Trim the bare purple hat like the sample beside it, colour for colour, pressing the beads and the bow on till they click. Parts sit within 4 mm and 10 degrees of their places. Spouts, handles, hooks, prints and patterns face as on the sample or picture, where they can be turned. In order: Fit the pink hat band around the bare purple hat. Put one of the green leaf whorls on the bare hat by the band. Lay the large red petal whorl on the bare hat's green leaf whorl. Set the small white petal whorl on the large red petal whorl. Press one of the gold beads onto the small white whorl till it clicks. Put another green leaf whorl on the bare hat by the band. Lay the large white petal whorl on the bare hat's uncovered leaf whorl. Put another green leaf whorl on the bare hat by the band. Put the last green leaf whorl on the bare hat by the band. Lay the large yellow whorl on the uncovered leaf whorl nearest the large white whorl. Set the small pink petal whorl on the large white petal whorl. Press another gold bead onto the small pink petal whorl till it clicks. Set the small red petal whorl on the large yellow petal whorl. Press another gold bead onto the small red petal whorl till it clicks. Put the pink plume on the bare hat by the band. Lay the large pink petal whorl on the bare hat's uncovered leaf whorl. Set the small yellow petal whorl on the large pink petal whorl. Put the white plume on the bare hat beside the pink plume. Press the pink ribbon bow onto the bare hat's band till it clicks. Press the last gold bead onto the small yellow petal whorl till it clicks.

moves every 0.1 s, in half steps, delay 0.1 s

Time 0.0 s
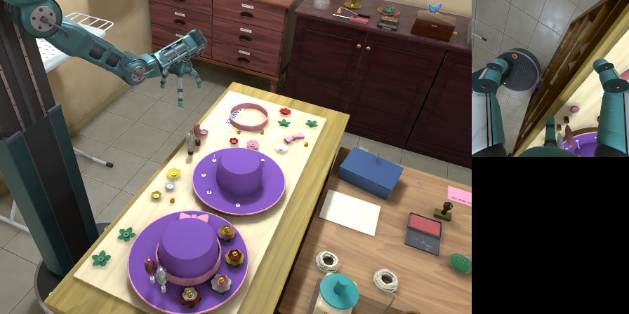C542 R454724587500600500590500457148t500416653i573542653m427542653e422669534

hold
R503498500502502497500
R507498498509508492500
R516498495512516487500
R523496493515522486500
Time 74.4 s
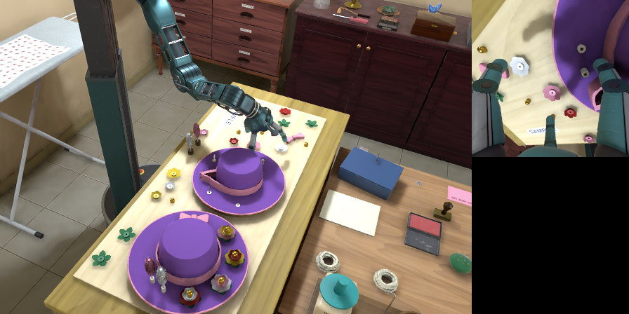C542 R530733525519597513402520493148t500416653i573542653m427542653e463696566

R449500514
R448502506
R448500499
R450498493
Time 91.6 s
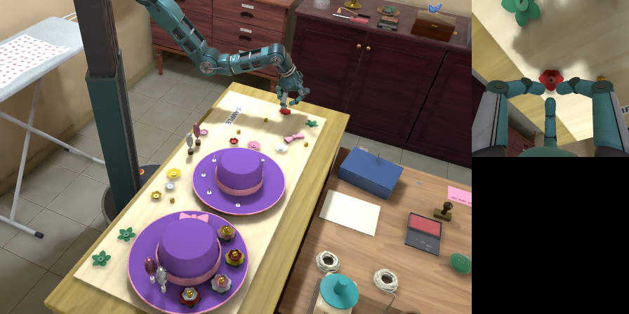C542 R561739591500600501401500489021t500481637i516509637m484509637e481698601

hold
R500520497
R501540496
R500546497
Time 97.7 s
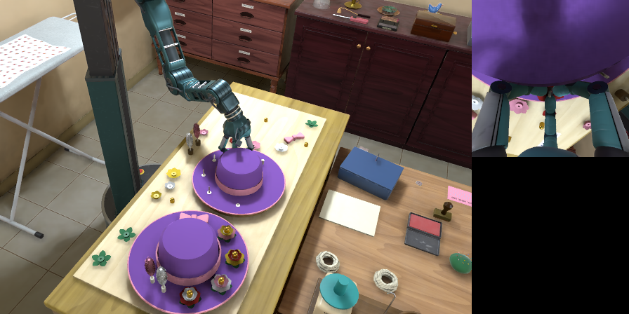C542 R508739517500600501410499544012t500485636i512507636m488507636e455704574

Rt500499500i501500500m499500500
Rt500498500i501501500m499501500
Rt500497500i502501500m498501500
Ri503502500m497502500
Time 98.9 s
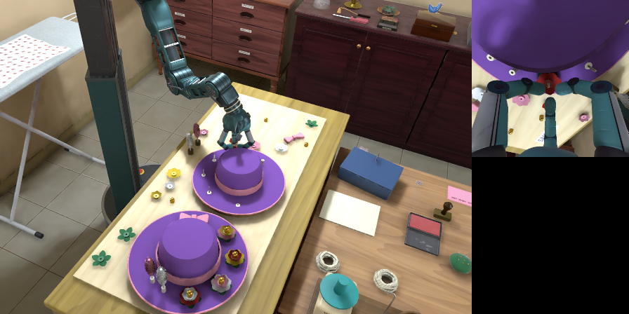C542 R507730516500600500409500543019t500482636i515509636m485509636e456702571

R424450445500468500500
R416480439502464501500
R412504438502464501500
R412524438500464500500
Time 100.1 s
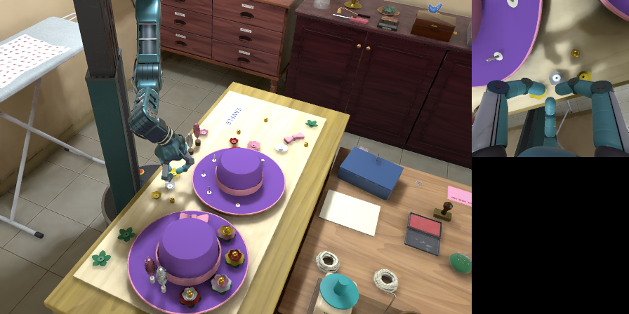C542 R456736481500600501404500471019t500482636i515509636m485509636e433681541

R497508500500498500500
hold
hold
hold
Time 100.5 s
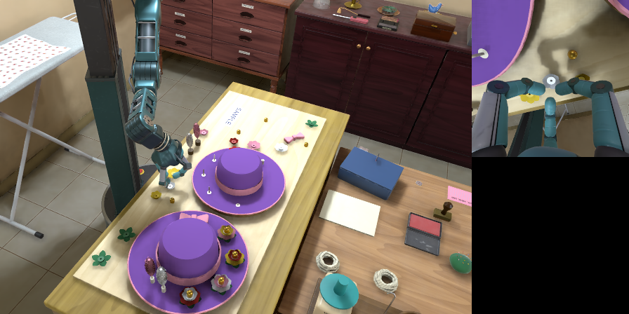C542 R455739480500600501405500468019t500482636i515509636m485509636e432679540

R498522499
R498540499
R500542500
R500534500
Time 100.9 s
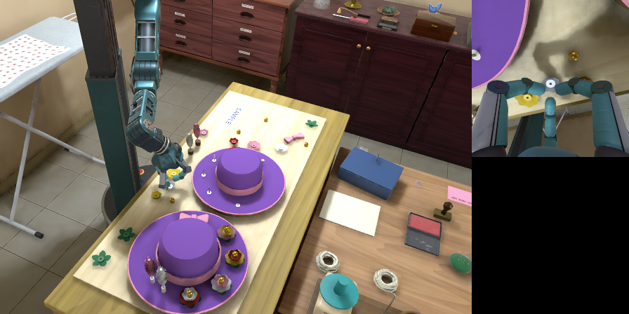C542 R455743480500600501405500468019t500482636i515509636m485509636e432678539

R500520500
hold
R500500500
hold
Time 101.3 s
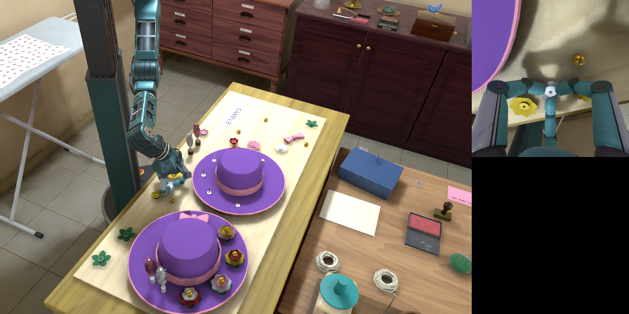C542 R455748480500600501405500468019t500482636i515509636m485509636e432677538

hold
Rt500503500i498499500m502499500
Rt500505500i496498500m504498500
Rt500505500
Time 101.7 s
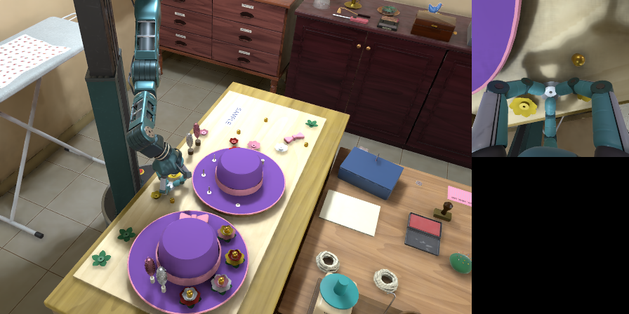C542 R455748480500600501405500468019t500482636i515509636m485509636e432677538

Rt500504500i496498500m504498500
Rt500499500i499500500m501500500
Rt500501499i497498498m503498498
Rt500503497i494497496m506497496
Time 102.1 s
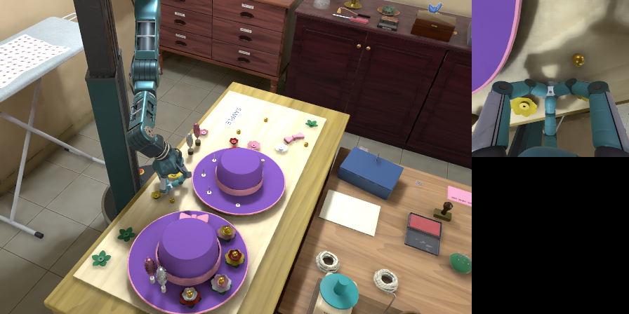C542 R455748480500600501405500468012t500486637i513507637m487507637e432677538

Rt500505497i493496495m507496495
hold
hold
R504480501
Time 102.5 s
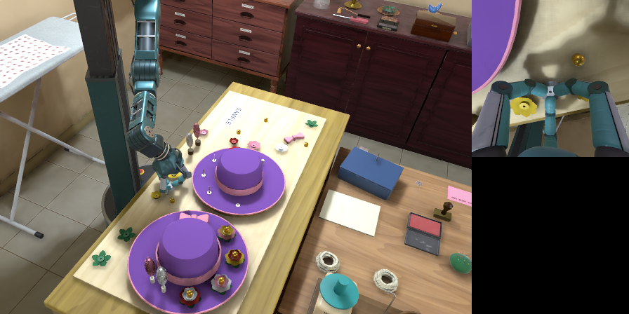C542 R455748480500600501405500468012t500486636i513507637m487507637e432677538

R511460506500502500500
R533448523499508502500
R556446542500516500500
R570446553500518500500
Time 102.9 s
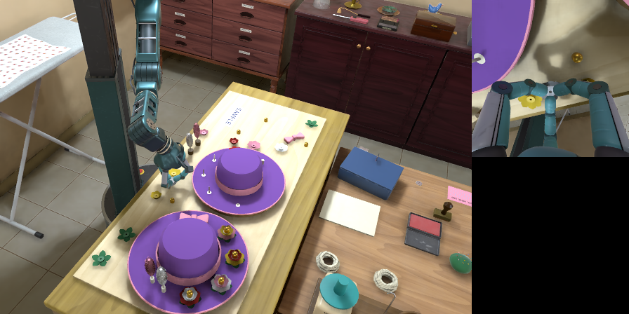C542 R459739483500600500404500472012t500486636i513507637m487507637e435686545

R576448555500518500500
R577450554502520501500
R577450554503520500500
R579454555501518498500
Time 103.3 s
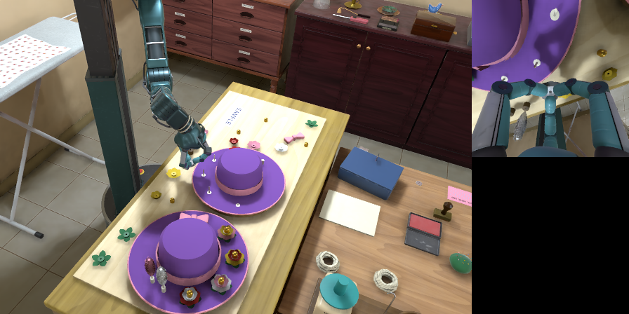C542 R476728494499600500401499486012t500486636i512507637m487507637e443693552

R578460556500518500500
R581474559500520500500
R585490560500520500500
R584504561500520500500
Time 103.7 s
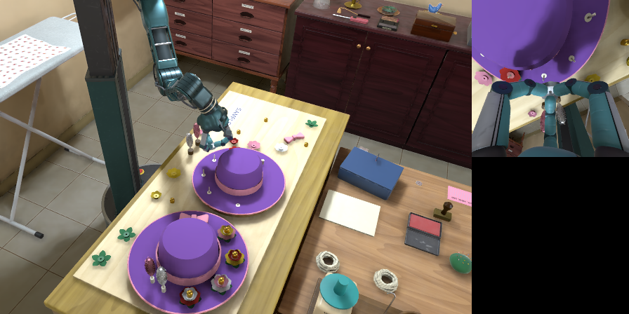C542 R493721506500600500400500501012t500486636i512507637m487507637e452696559

R578510556501518498500
R557520541501512498500
R533526525500508500500
R513520510
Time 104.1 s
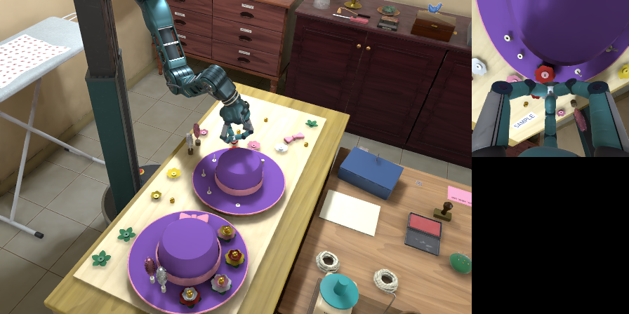C542 R508724516500600501401500512012t500486636i512507637m487507637e458698566

R503508502
hold
hold
hold
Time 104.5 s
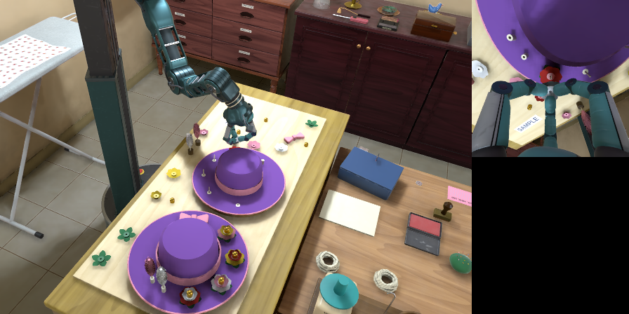C542 R509726517500600500401500513012t500486636i512507637m487507637e458699567

R500522497
R500542497
R498542499
R498532499
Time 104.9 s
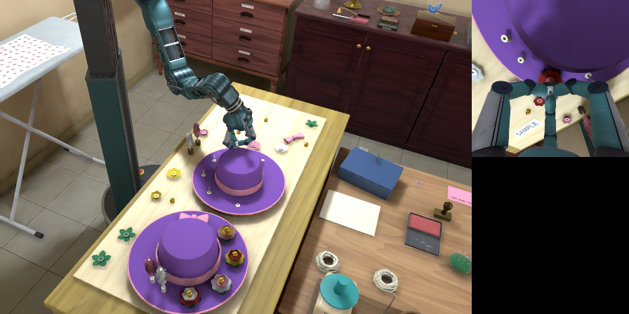C542 R509731516500600500401500513012t500486636i512507637m487507637e457700568

R500528500
R500526500
R500516500
R500506500
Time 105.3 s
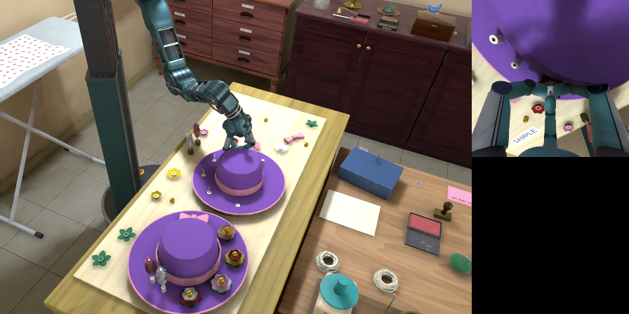C542 R509737516500600501401499513012t500486636i512507637m487507637e456701569

hold
hold
Rt500502498i496498497m504498497
Rt500499500i499500500m501500500
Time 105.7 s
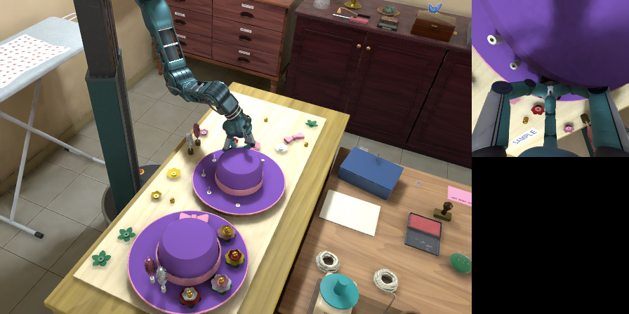C542 R509737516500600500401500513012t500486636i512507637m487507637e456702569

Ri501501500m499501500
Rt500498500i502501500m498501500
Rt500497500i503502500m497502500
Rt500496500i503502500m497502500
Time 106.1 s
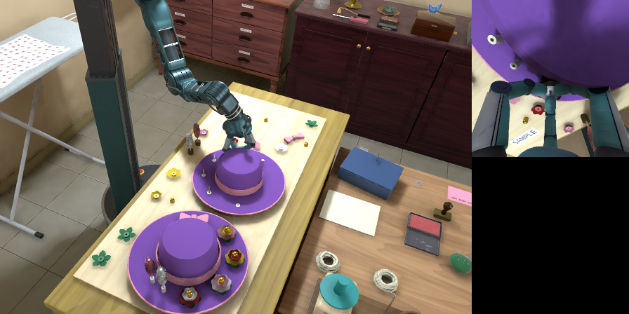C542 R509737516500600500401500513014t500485636i513508637m486508637e456702569

hold
hold
R500490500
R500470500
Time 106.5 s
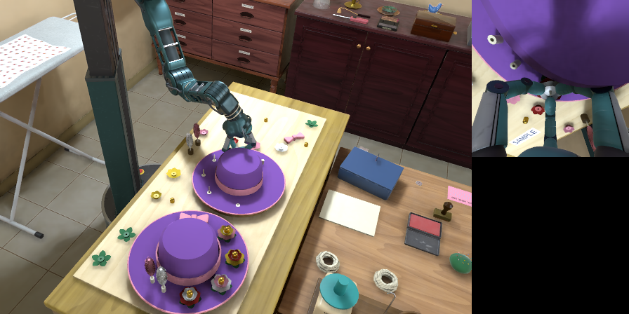C542 R509737516500600500401500513020t500481636i516509637m484509637e456702569

R500458500
R500460500
R500472500
hold
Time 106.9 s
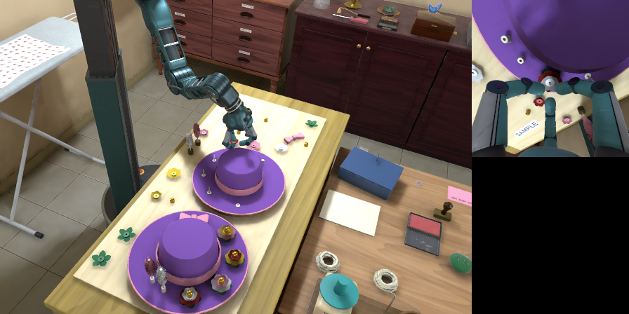C542 R509729516500600500401500513021t500481636i516509637m484509637e457700567

hold
hold
R500498500
hold
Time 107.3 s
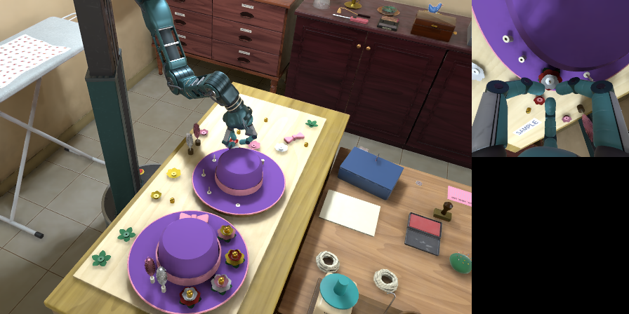C542 R509729516500600500401500513021t500481636i516509637m484509637e457700567

hold
hold
R500520500500508500500
R500540503500514500500
R500544503500510500500
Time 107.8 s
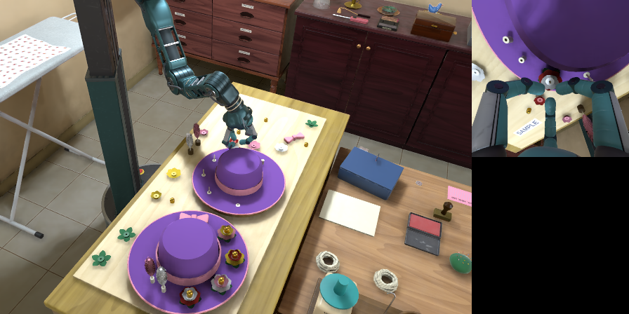C542 R509730516500600500401500515021t500481636i516509637m484509637e457700568

R499536502500504500500
R498520499
hold
R500500500
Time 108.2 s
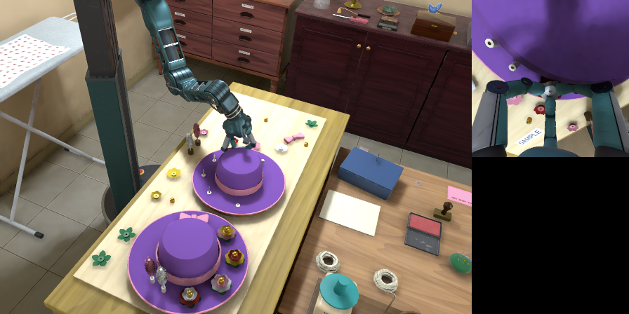C542 R509737516500600501402500520021t500481636i516509637m484509637e456702570

hold
Rt500503500i497498500m503498500
Rt500506500i495497500m505497500
hold
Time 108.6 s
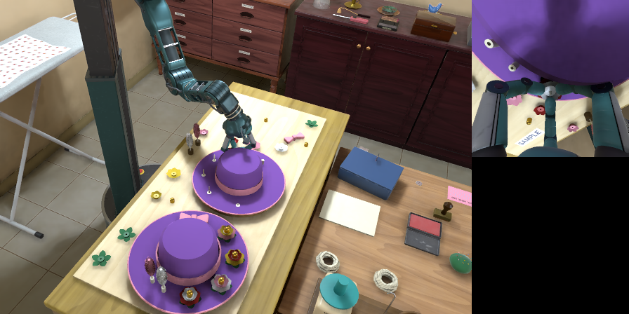C542 R509737517500600500402500520020t500482636i516509637m484509637e456702570

Rt500505500i495497500m505497500
Rt500500499i498499498m502499498
Rt500501498i495497496m505497496
Rt500503496i492496493m508496493
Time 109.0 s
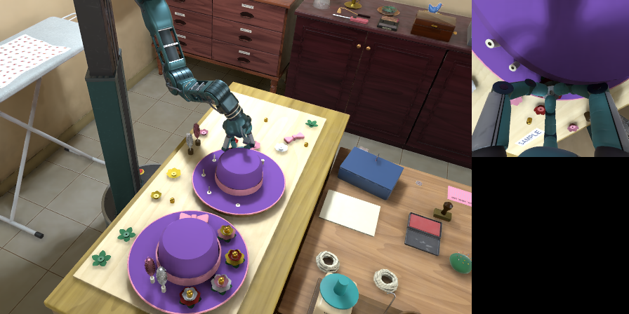C542 R509737517500600500402500520013t500487637i513508638m487507638e456702570

Rt500504497
hold
Rt500503498
hold
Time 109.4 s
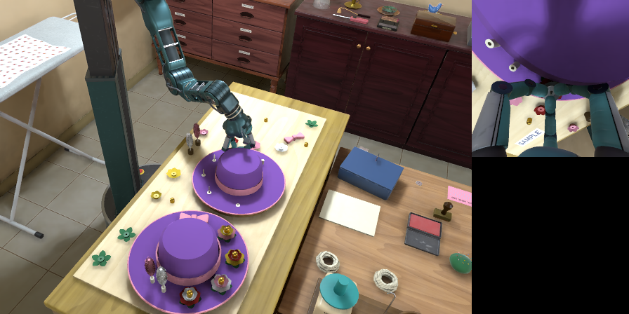C542 R509737517500600500402500520012t500487635i513508637m487508637e456702570

hold
R498500499500510500500
R498500499500520500500
R499500502500520500500
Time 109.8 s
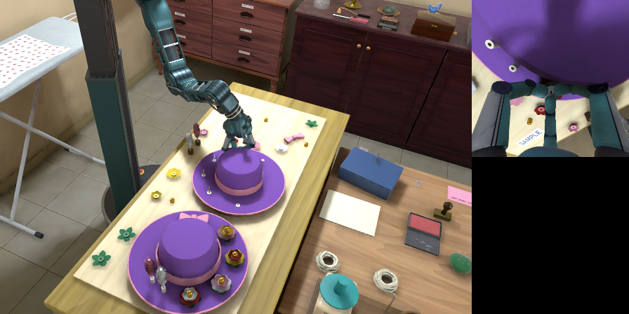C542 R509737516500600501403500522012t500487635i513508637m487508637e456702571

R499500502500516500500
R500500500500510500500
hold
hold
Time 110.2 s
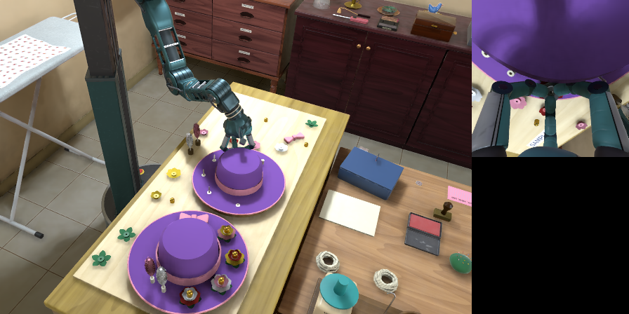C542 R509737516500600501406499534012t500487635i513508637m487508637e456703572

hold
Rt500501499i496498497m504498497
Rt500500501i499500500m501500500
Rt500499500i501500500m499500500
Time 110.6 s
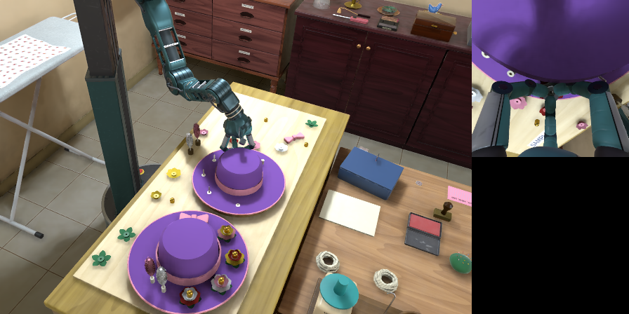C542 R509737516500600501406499534012t500487635i513508637m487508637e456703572

Rt500498500i502501500m498501500
Rt500497500i503502500m497502500
Rt500497500
Ri502501500m498501500
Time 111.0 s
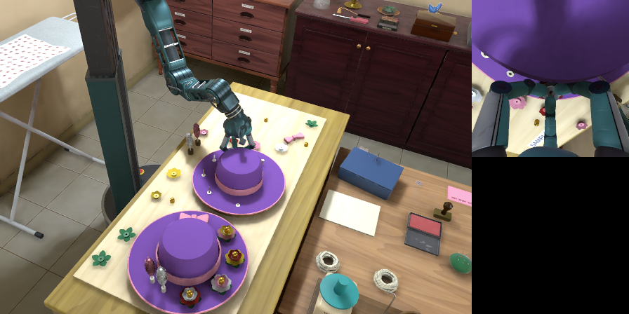C542 R509737516500600501406499534016t500485635i515508637m486508637e456703572

Rt500498500
R499490502
R499470502t500499501i500500499m500500499
R500458500t500499501
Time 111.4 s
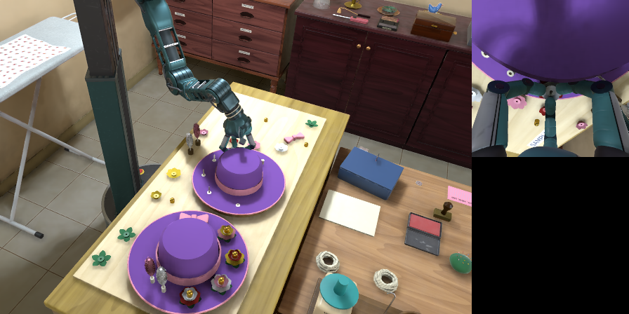C542 R509737517500600501406499534020t500483635i516509637m484509637e456703572

R501460498
R500472500
hold
hold
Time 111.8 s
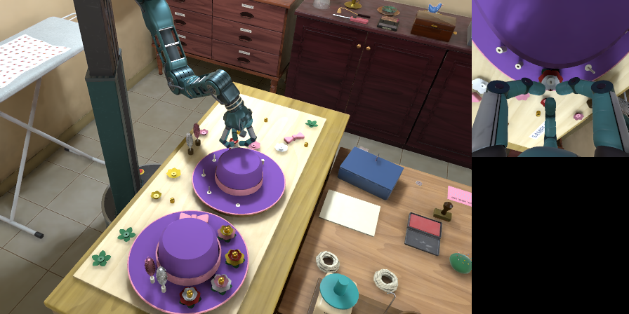C542 R509729517500600500406500534020t500482636i516509636m484509636e457701570

hold
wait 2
R510500517500498500500
R521504541500494500500
R534506568500490500500
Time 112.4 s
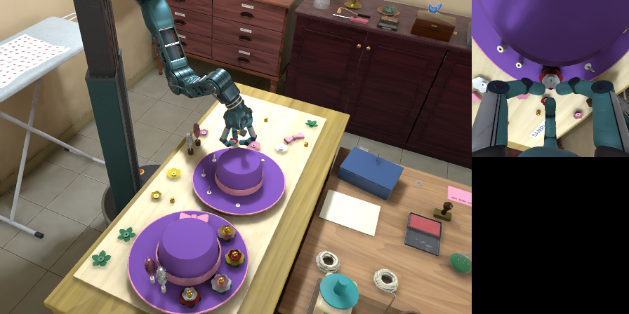C542 R509729518500600501406500534020t500482636i516509636m484509636e458701570

R544508588500488500500
R549510597500486500500
R549510597500484500500
R550510596500484500500
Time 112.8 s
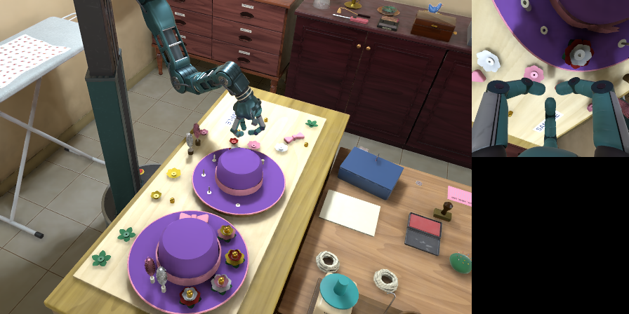C542 R518730535500600500403500525020t500482636i516509636m484509636e460705579

R550510596501484498500
R549510597501482498500
R549510597500482500500
R549510597500484500500
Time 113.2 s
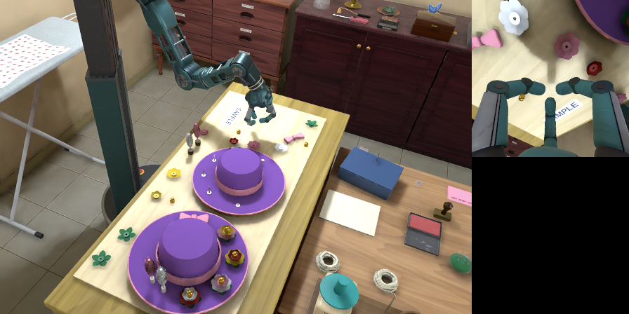C542 R529733556500600500401500513020t500482636i516509636m484509636e463707589

R547512591503486500500
R533520565501490498500
R519526537500494500500
R507520518500496500500
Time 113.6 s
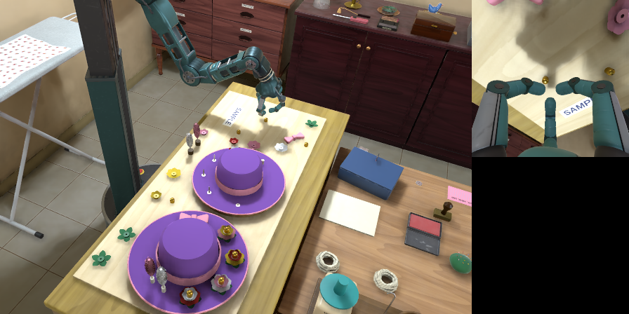C542 R539736574500600500400500503020t500482636i516509636m484509636e466707596

hold
R500502500
hold
hold
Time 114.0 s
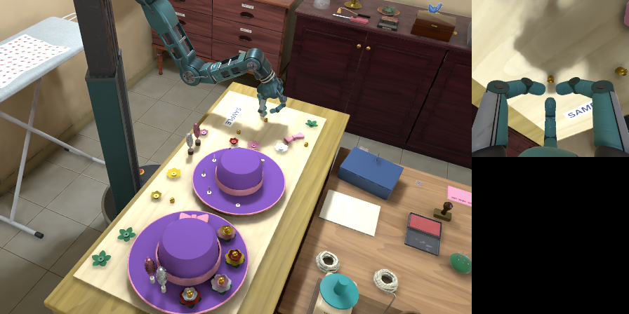C542 R540738576500600500400500501020t500482636i516509636m484509636e466708597

hold
R500520497
R500540497
R500544497
